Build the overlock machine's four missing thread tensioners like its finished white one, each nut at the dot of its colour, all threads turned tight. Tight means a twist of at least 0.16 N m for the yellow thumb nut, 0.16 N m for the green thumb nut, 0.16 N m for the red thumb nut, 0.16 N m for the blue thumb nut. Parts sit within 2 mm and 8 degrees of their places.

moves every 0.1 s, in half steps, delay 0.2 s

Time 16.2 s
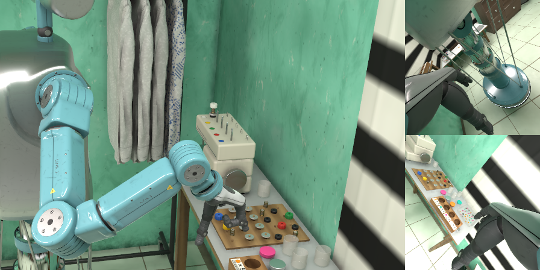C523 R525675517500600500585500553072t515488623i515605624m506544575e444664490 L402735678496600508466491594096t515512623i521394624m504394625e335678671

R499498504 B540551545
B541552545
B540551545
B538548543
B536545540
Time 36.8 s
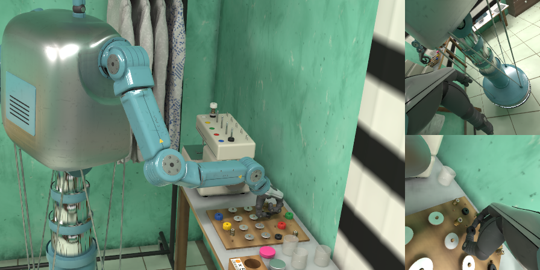C523 R569745651500600500586500552007t518531606i518562608m506544567e487684603 L387735742494600506438491578096t515512623i521394624m504394625e325678715

R462406539500488500500m500501498e502490486
R461406540499488502500
R461408540500488503500
R460408542502488501500
R460408542500488500500
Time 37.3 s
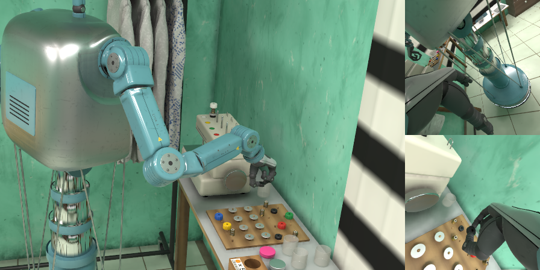C523 R562721659501600500581500559007t518531606i518562608m506545563e488681598 L387735742494600506438491578096t515512623i521394624m504394625e325678715

R458408543500488500500
R459412549502488501500
R458420559500488503500
R459436573499488502500
R462454586500488500500
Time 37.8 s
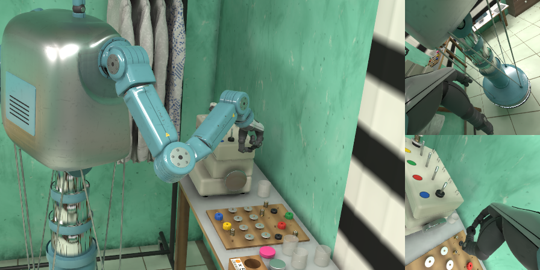C523 R551697670501600500574499567008t518531606i518562608m506545563e495677599 L387735742494600506438491578096t515512623i521394624m504394625e325678715

R464472595502488501500
R466486602502488501500
R469498599502490501500e519516589
R472504589500492500500
R478510570500494500500
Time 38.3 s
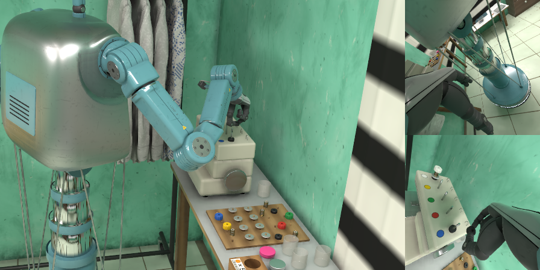C523 R541686693500600500566500575008t518531606i518562608m506545563e508676616 L387735742494600506438491578096t515512623i521394624m504394625e325678715

R484516550
R490520531
R496518515
R500514503
hold
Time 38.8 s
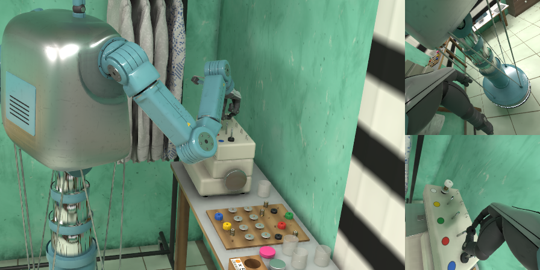C523 R535689710500600499563500577008t518531606i518562608m506545563e508679631 L387735742494600506438491578096t515512623i521394624m504394625e325678715

R500502500
hold
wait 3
R500502500
R500506500
R500510500
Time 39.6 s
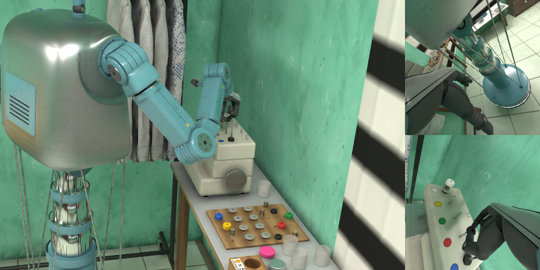C523 R535691710500600500563500577008t518531606i518562608m506545563e507679630 L387735742494600506438491578096t515512623i521394624m504394625e325678715

R500512500
R500510500
hold
hold
hold
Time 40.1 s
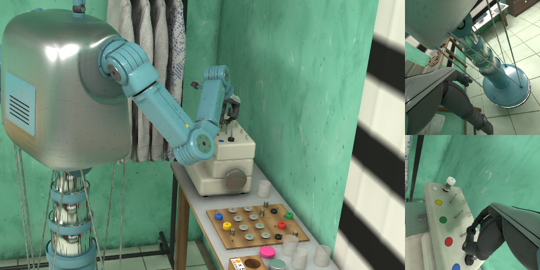C523 R535693710500600500563500577008t518531606i518562608m506545563e507680630 L387735742494600506438491578096t515512623i521394624m504394625e325678715

R500518500
R500536500
R498544499
R498542499
R499530502t499505498i502492496
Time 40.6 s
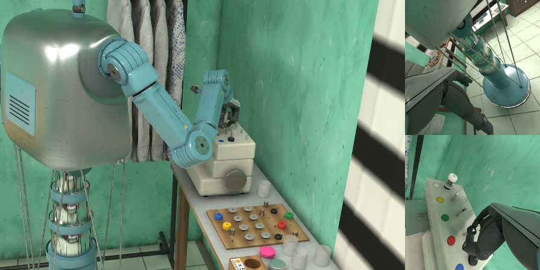C523 R535697710500600500563500577007t518532606i518562608m506545563e505681629 L387735742494600506438491578096t515512623i521394624m504394625e325678715

R499518502
hold
R498502499
hold
hold
